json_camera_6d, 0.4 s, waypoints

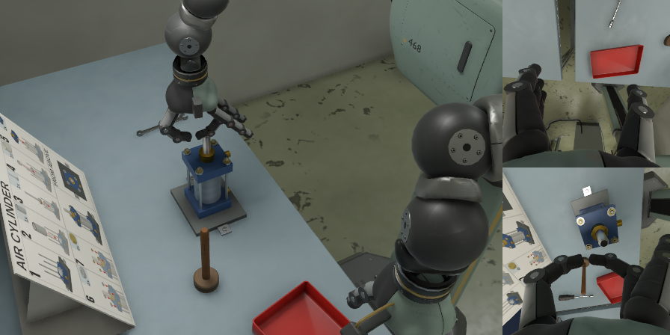R -110 -55 1126, -3 70 72, 96 -18 22, 6, tips 0 -13 129, 23 102 130, 0 11 131, -23 102 129. L 170 217 711, -3 69 72, -47 -65 60, 126, tips 0 76 145, 23 -74 147, 0 -74 147, -23 -74 147. Base. Camera 996, 4 -69 -72
{"right": {"position": [-0.110, -0.055, 1.126], "rotation": [-0.284, -0.693, 0.662, 0.958, -0.182, 0.221], "gripper": 0.006, "thumb": [0.000, -0.013, 0.129], "index": [0.023, 0.102, 0.130], "middle": [0.000, 0.011, 0.131], "ring": [-0.023, 0.102, 0.129]}, "left": {"position": [0.170, 0.217, 0.711], "rotation": [-0.880, 0.321, -0.350, -0.474, -0.647, 0.598], "gripper": 0.126, "thumb": [0.000, 0.076, 0.145], "index": [0.023, -0.074, 0.147], "middle": [0.000, -0.074, 0.147], "ring": [-0.023, -0.074, 0.147]}, "base": [0.000, 0.000, 0.000]}

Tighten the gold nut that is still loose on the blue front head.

{"right": {"position": [-0.101, -0.032, 1.125], "rotation": [0.006, -0.718, 0.696, 0.999, 0.028, 0.020], "gripper": 0.007, "thumb": [0.000, -0.013, 0.129], "index": [0.023, 0.104, 0.129], "middle": [0.000, 0.011, 0.131], "ring": [-0.023, 0.102, 0.129]}, "left": {"position": [0.170, 0.218, 0.711], "rotation": [-0.880, 0.321, -0.350, -0.474, -0.646, 0.598], "gripper": 0.126, "thumb": [0.000, 0.076, 0.145], "index": [0.023, -0.074, 0.147], "middle": [0.000, -0.074, 0.147], "ring": [-0.023, -0.074, 0.147]}, "base": [0.000, 0.000, 0.000]}
